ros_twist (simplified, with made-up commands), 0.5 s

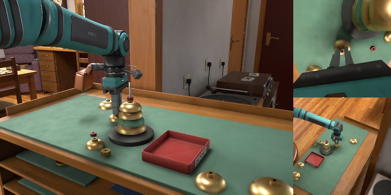R 802 132 59, 0 0 -100, -97 -22 0, 15. Camera 137 -337 341, 85 45 -28, 47 -89 -1

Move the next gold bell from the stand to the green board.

twist: {linear: {x: -0.001, y: 0.000, z: -0.016}, angular: {x: 0.00, y: 0.00, z: 0.00}}
gripper: {position: 0.000}
